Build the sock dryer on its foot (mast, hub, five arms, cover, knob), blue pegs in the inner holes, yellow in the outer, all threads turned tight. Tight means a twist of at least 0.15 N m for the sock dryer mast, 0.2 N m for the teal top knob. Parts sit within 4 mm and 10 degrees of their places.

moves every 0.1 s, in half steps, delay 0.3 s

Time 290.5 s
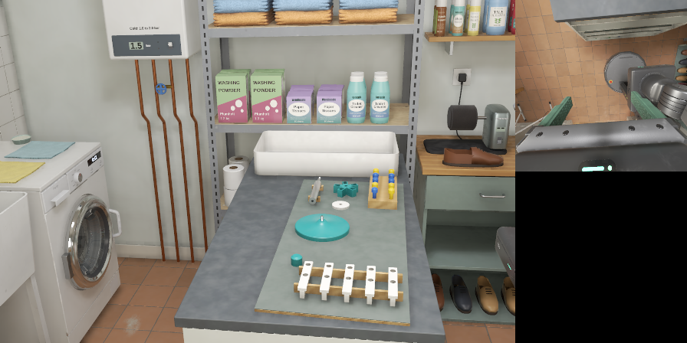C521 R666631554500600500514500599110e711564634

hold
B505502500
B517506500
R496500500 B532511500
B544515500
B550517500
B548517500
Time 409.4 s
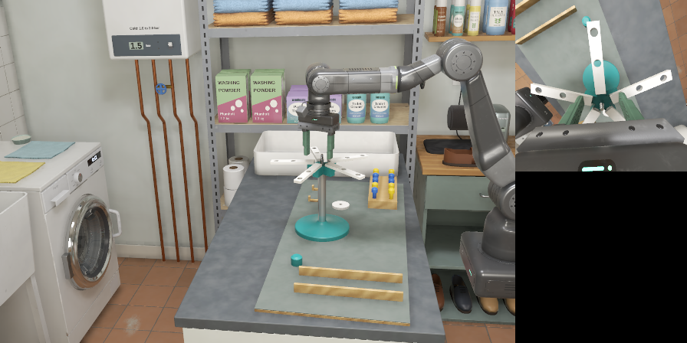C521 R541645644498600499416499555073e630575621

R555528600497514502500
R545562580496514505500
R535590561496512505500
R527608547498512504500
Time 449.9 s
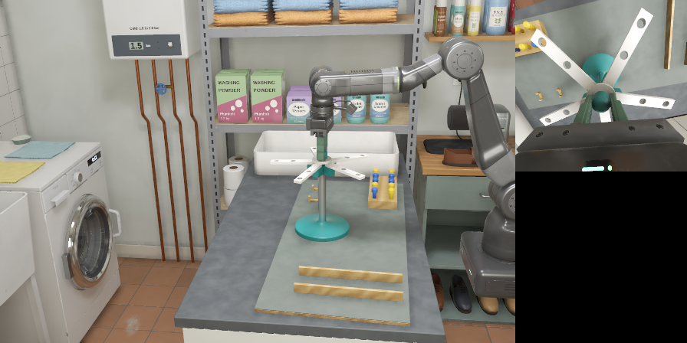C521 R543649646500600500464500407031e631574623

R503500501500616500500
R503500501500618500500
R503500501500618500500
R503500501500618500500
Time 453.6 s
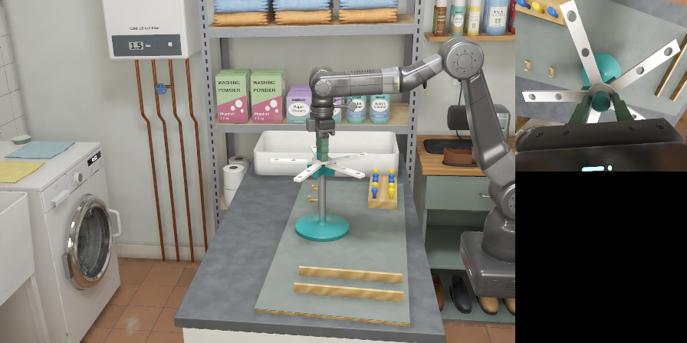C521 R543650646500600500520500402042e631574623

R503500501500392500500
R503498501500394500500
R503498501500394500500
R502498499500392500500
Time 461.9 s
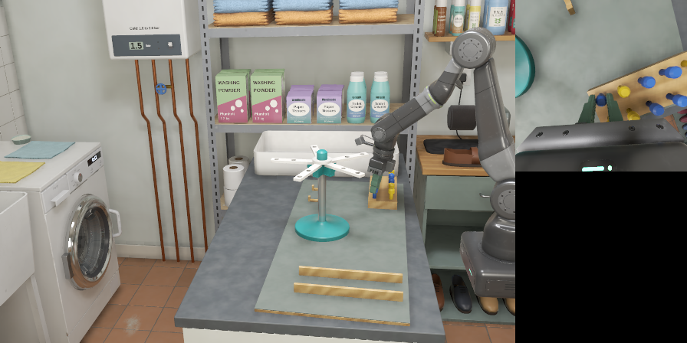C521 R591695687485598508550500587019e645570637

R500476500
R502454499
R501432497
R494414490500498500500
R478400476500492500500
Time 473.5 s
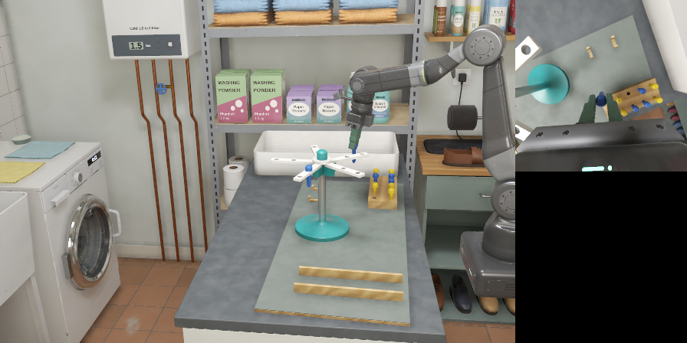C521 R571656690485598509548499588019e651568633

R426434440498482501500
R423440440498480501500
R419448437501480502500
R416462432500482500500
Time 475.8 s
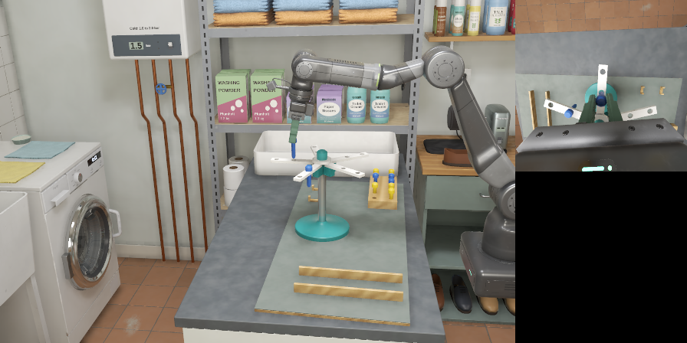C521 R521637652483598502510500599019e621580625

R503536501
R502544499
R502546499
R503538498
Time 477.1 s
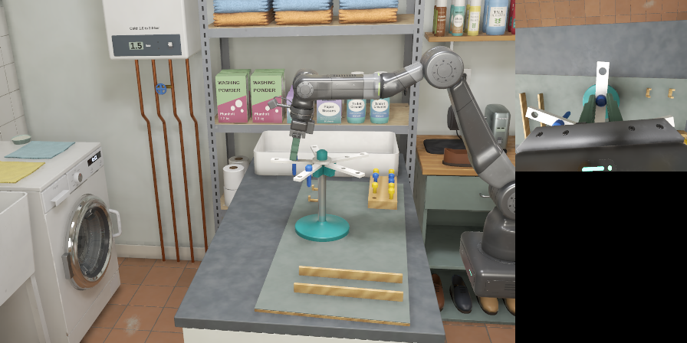C521 R522651652482598501510501599019e620580625

R503486501
R503462501
R523452511500504500500
R560466533500512500500
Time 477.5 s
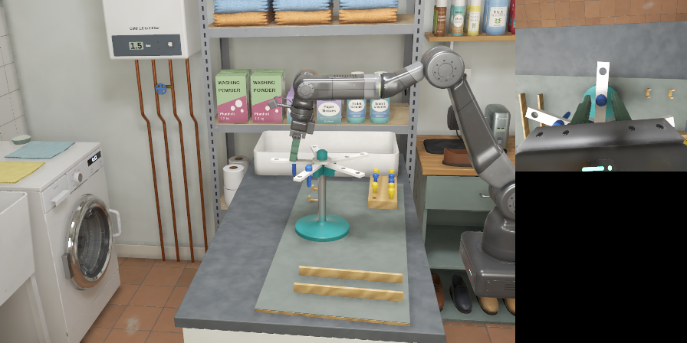C521 R522651652482598501510500599037e621580625

R589486553500518500500
R602502562500518500500
R603514564499520498500
R602516562499520498500
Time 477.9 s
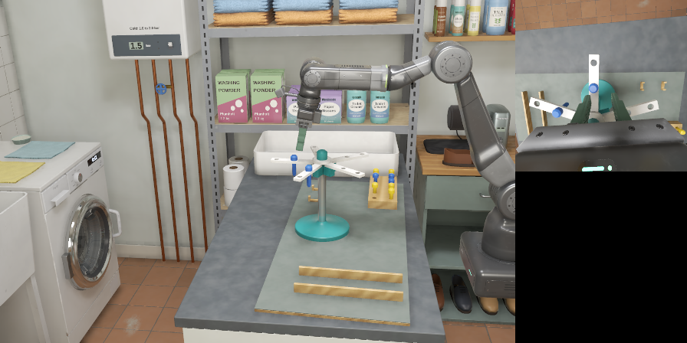C521 R530643656482598503516500599037e626577626

R602518562500520500500
R602522562502520499500
R599532559502520499500
R596542556502520499500
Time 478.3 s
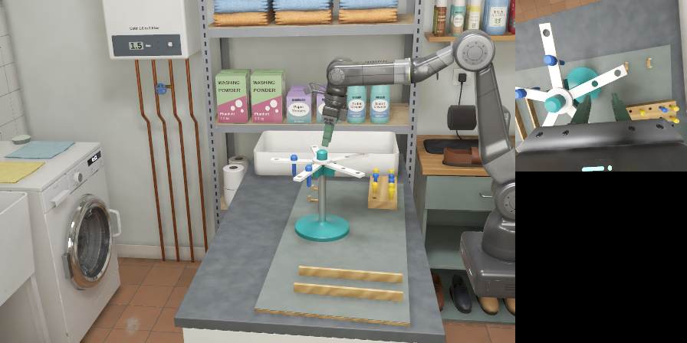C521 R551646670483598504530501595037e642570628

R593550556502520499500
R590558555501520497500
R586562552499520498500
R586564552500520500500
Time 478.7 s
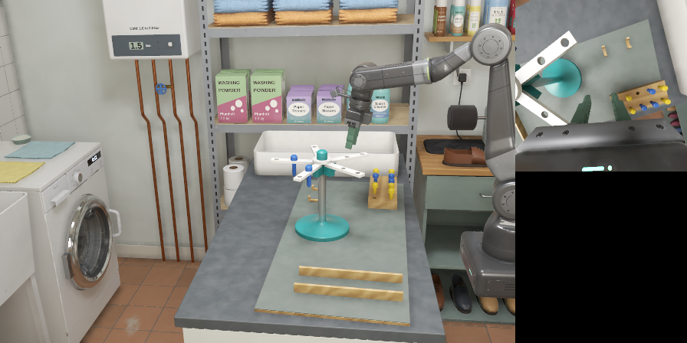C521 R572654683483598508544501590037e653567629

R586564552502520499500
R586564552502520499500
R582564548502520499500
R577564544502518499500
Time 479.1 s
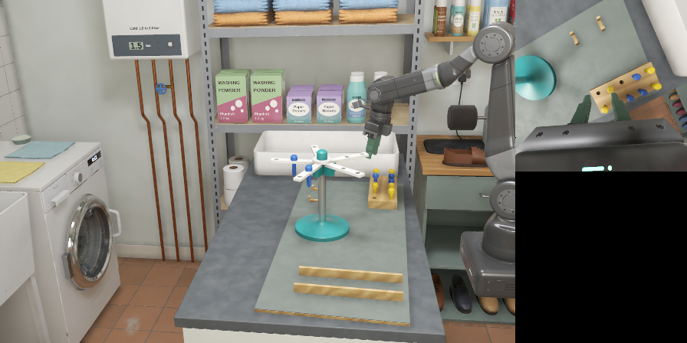C521 R588666693485598509556501583037e657566631

R555562532501514497500
R528554515
R507536503
hold
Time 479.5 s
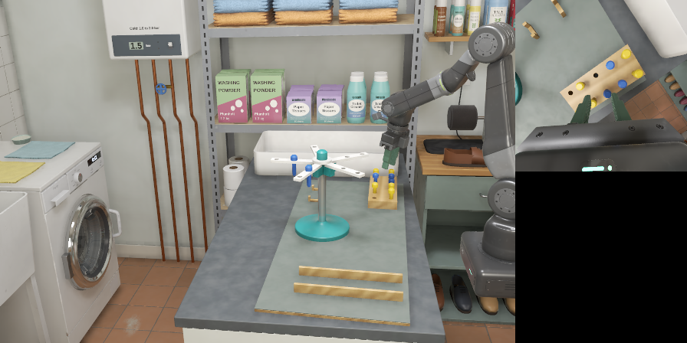C521 R608682705487598512568500573037e657567637

hold
R501498497
hold
hold
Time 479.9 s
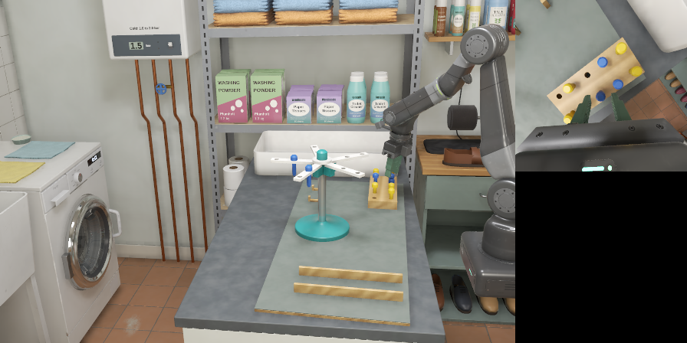C521 R609688707488599512569500572037e654569641

hold
R499500498
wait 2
R501498497
hold
R501502497
R501514497
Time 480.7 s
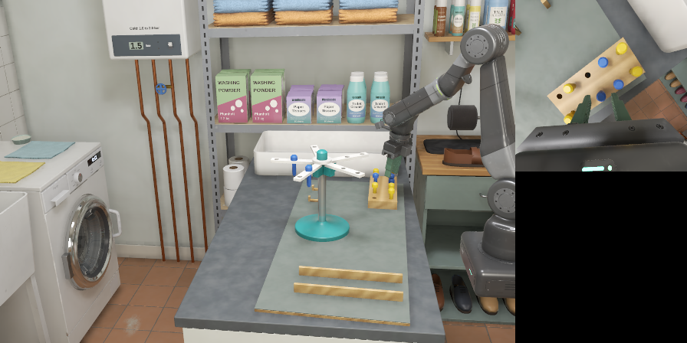C521 R609688706488599512569500572037e654569641

R499526498
R499530498
R502526499501500502500
R502516499
hold
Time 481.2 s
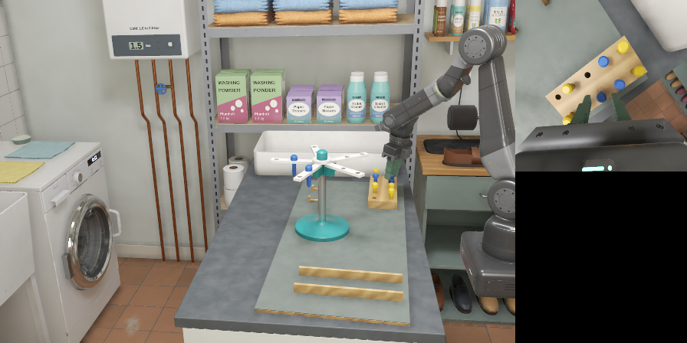C521 R609691706488599512569500572037e652570643

hold
hold
R501498497500500500463
hold
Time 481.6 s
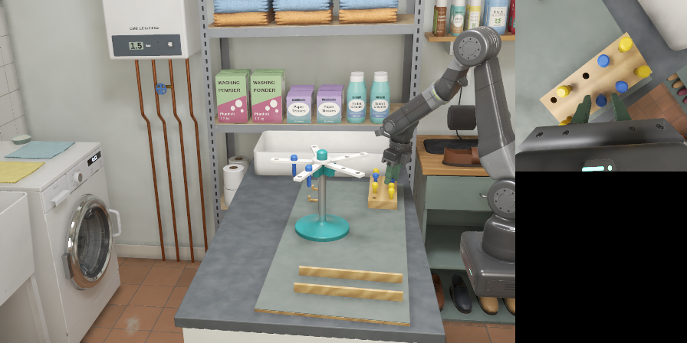C521 R609695706487598512569500572037e650571645

hold
hold
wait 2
R502492499
R502476499
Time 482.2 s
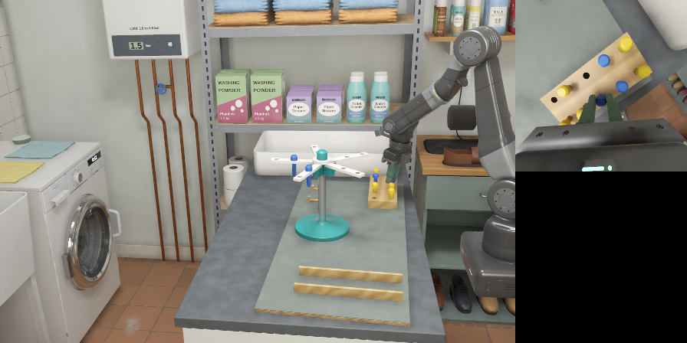C521 R609695706487598512569500572019e650571645

R501456497
R500440496
R490424483500494500500
R474410462500486500500
R463406443500480500500
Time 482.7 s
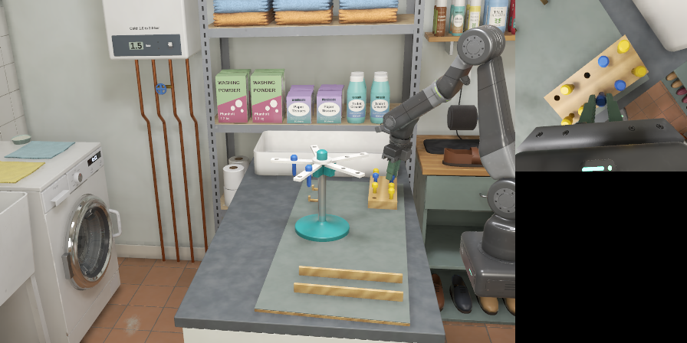C521 R609690706487598512569500572019e653569642

R457408435500478500500
R454410432500476500500
R454412432498476501500
R454412432498476501500
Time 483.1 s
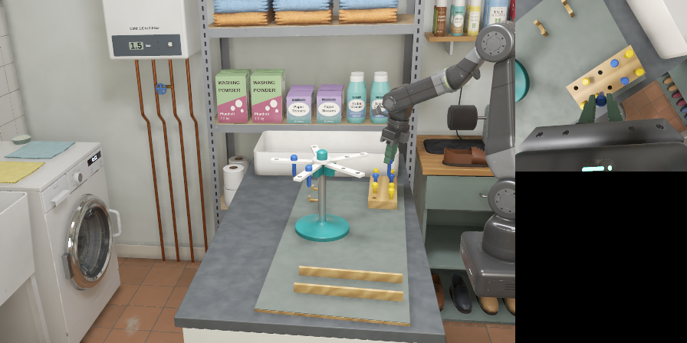C521 R604672699486598511562500578019e662566631

R454412432498476501500
R453414431499474498500
R451418429500474500500
R446428423498476501500
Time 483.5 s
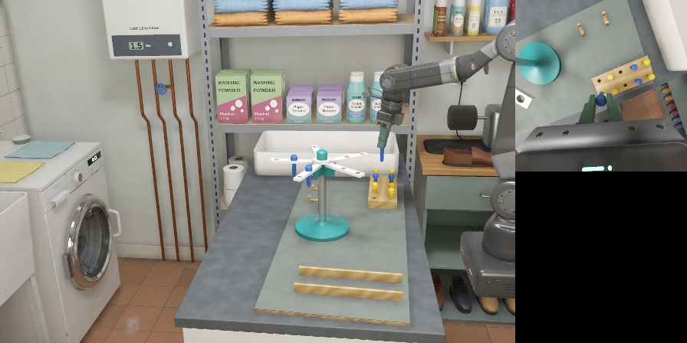C521 R594653685484598509548500588019e670564623

R441444416498474501500
R436464408500474500500
R433482403500474500500
R432494401498476501500
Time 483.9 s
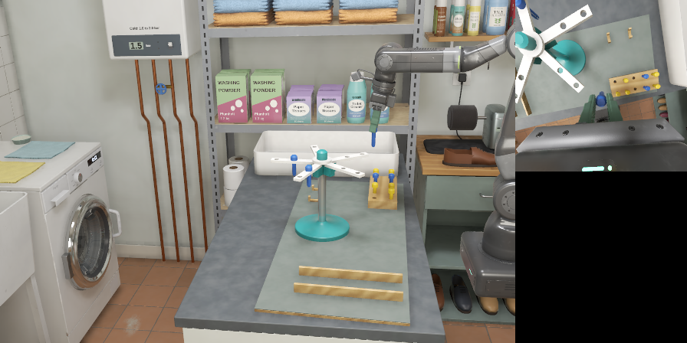C521 R584636669483598506531499595019e673564620

R432500401498476501500
R434506404498476501500
R437512409498478501500
R454522432498484501500
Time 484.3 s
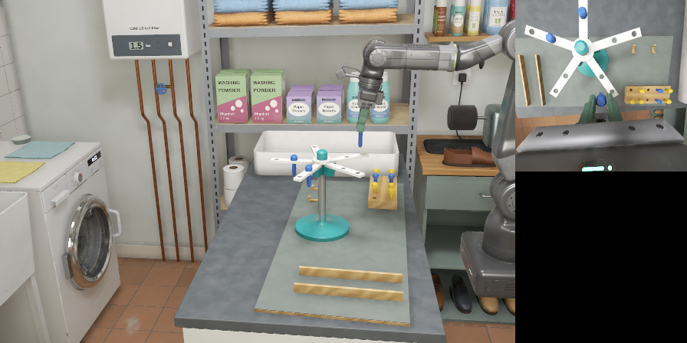C521 R570630649483598503512499599019e668564620

R477534467500492500500
R495530491
R501516502
hold
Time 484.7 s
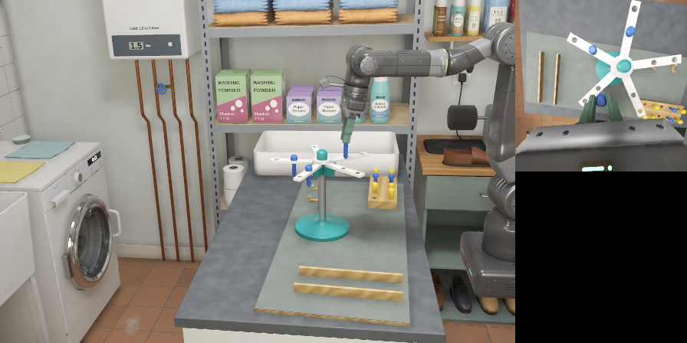C521 R557633630483599500497499600019e658566618

hold
hold
hold
hold
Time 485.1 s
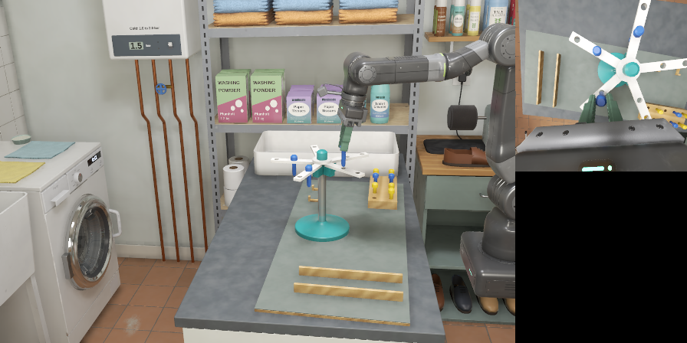C521 R556637630483598500496499600019e657566618

R503500501
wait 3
R503506501498498501500
R503516501497498502500
R503524501
R503532501
R500540500
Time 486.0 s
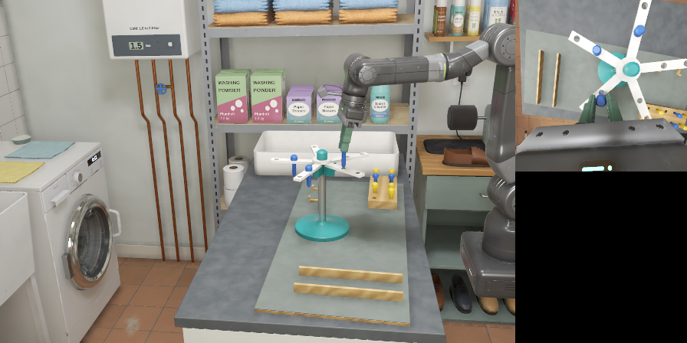C521 R556638630482598499495500600019e657566618

R500546500
R502538499
R503524501
R503510501
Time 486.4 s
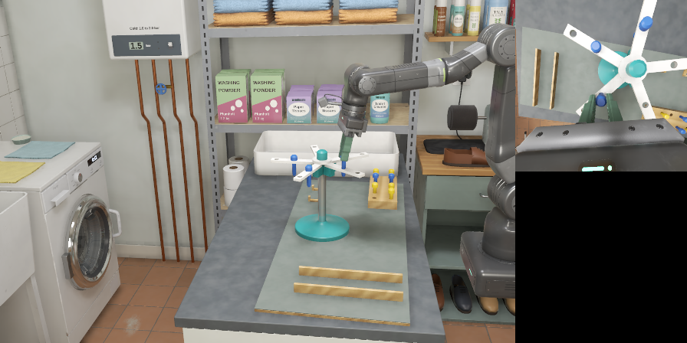C521 R556646630482598498495501600019e656566618

hold
hold
R502500499500500500518
hold
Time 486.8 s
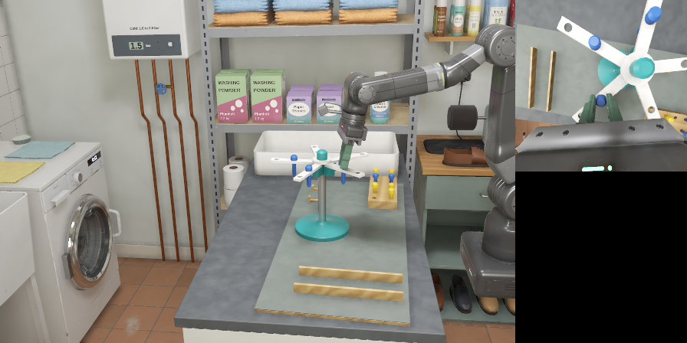C521 R556651630482598498495501600019e655566618

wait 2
R503494501
R501474502
R504452507500502500500
R520444540500510500500
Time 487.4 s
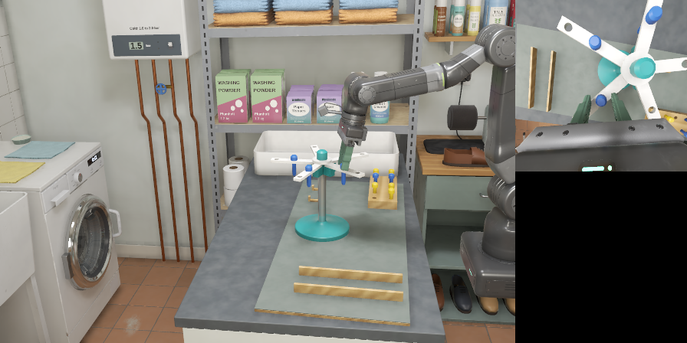C521 R556651630482598498495501600037e655566618

R537450576500518500500
R547466600500522500500
R551484605500524500500
R552504607502526499500
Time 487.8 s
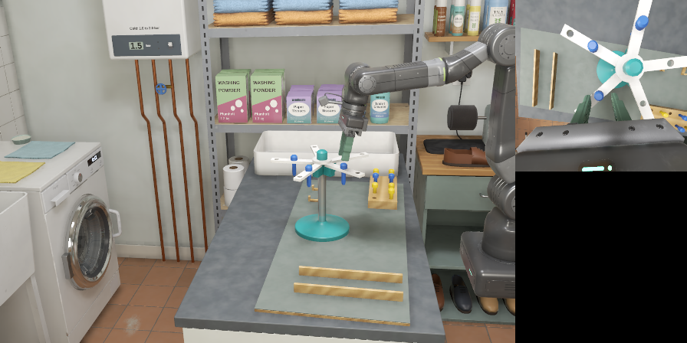C521 R557644631482598498496501600037e658566619

R551522605502528499500
R549542602502528499500
R545556597502526499500
R543564593502526499500
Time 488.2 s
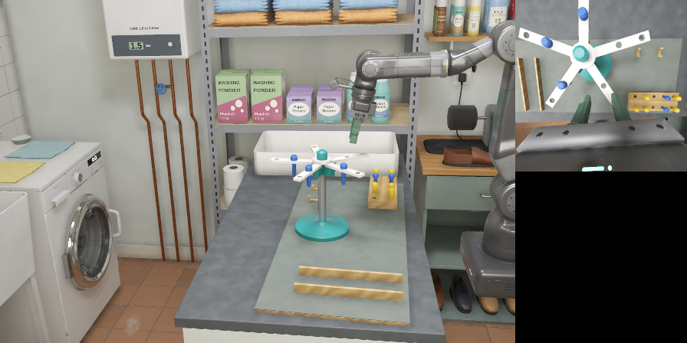C521 R568639655482598502516501599037e664565621

R542566591502526499500
R544566590502526499500
R544566590502524499500
R544566590502524499500
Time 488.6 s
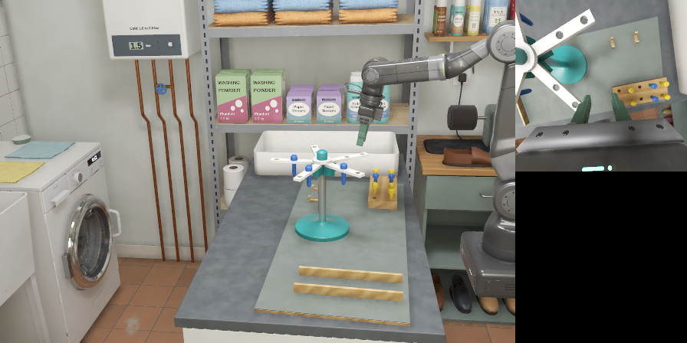C521 R577650676483598505535501594037e662565625

R542566591502526499500
R544566590500526500500
R543566589500524500500
R539568582502522499500
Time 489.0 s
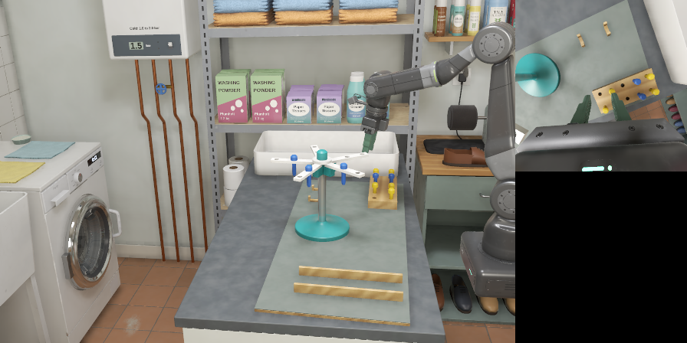C521 R587664696485598508552501586037e656567633

R534566571502520499500
R522558543502512499500
R509546515503506501500
R502524499
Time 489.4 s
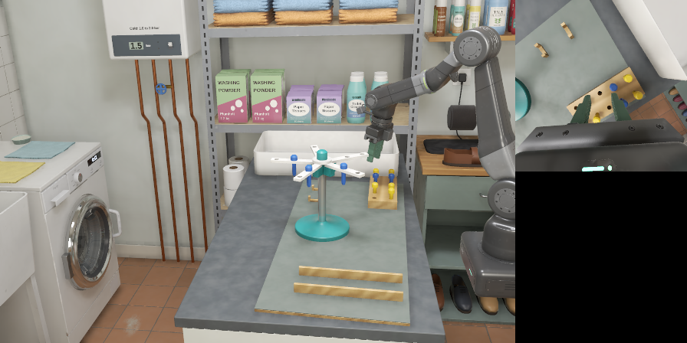C521 R595678715487599511566501575037e649571645

hold
hold
R501500497
R501502497
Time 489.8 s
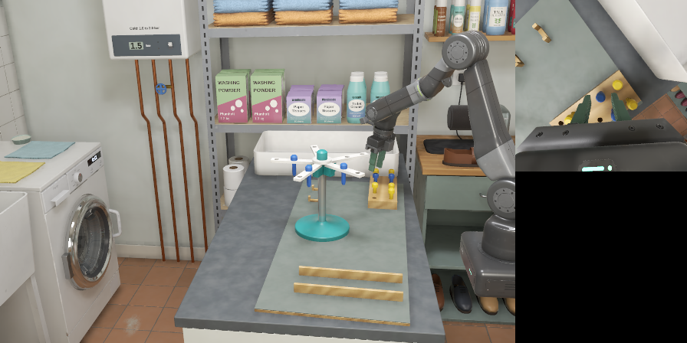C521 R598688721488598512571500571037e645574651

R500514496
R500526496
R501530497
R501524497
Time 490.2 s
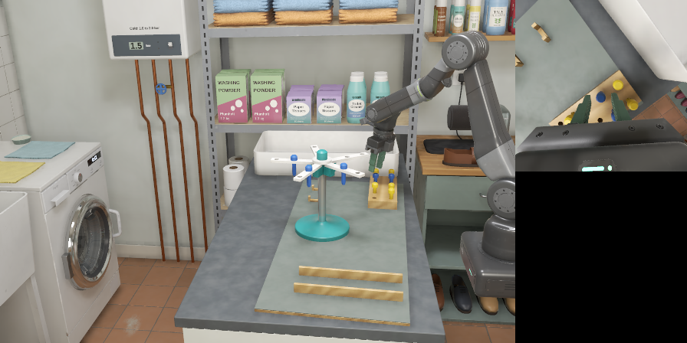C521 R598689721487598513571500571037e644574651

R502514496
hold
hold
hold
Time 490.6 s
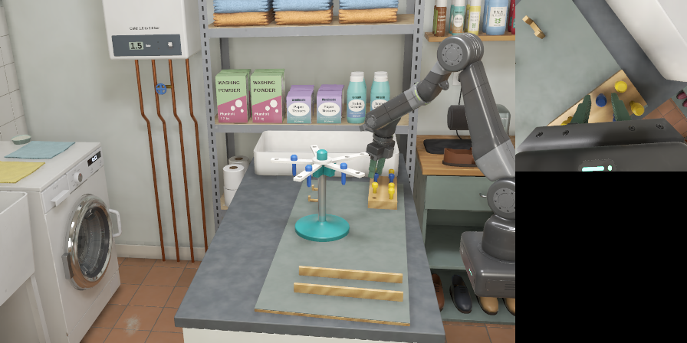C521 R598695720488598512571500571037e642576654

hold
hold
R500498496
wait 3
R502498499500500500463
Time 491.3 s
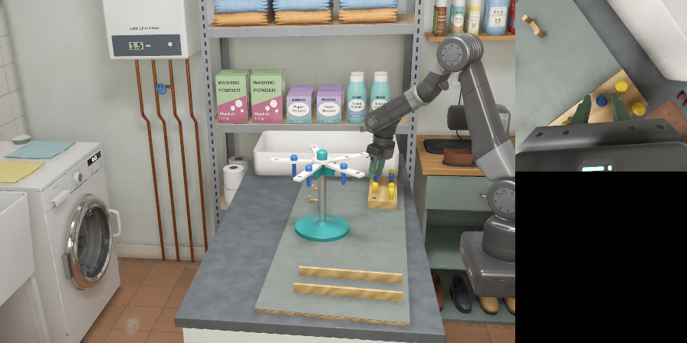C521 R598695720488598512571500571037e642576654

hold
hold
hold
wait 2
R501490497
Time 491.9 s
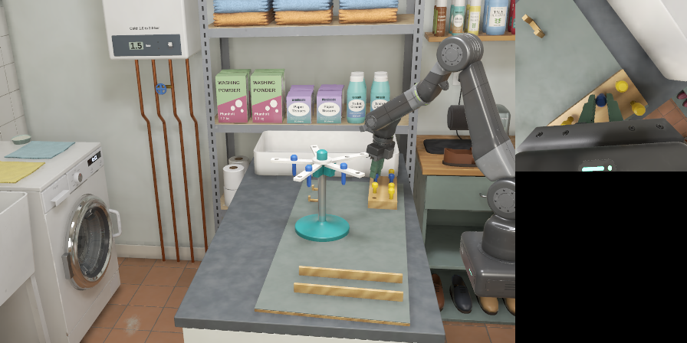C521 R598695720488598512571500571019e642576654

R501476497
R501452497
R501430497
R487412487500496500500
R466406464500488500500
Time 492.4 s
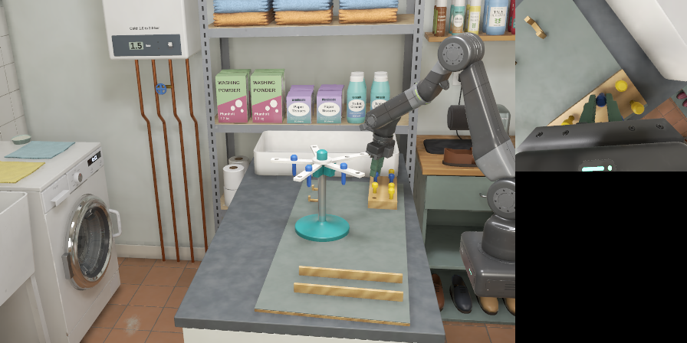C521 R598693720488598512571500571018e643575653

R446408446500482500500
R435416437500480500500
R429422434500480500500
R428424432498478501500
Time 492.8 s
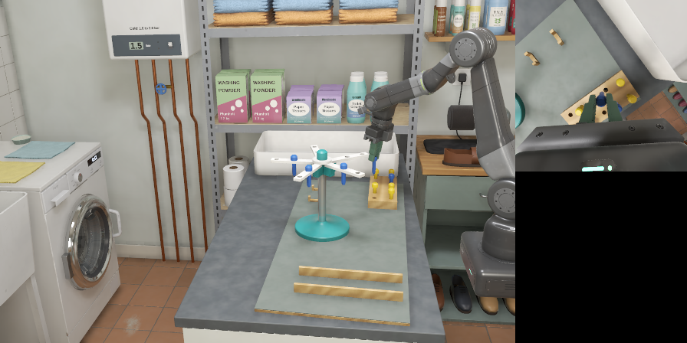C521 R594676717487598512568500573018e649571645

R426426430498478501500
R425430429500478500500
R424434427500478500500
R423438425498478501500
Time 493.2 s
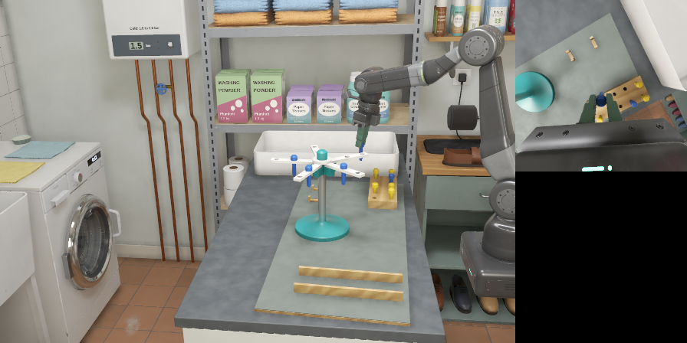C521 R579659703486598510556500583018e650569637

R421444424498478501500
R418448424500478500500
R420452423500480500500
R422458426498480501500
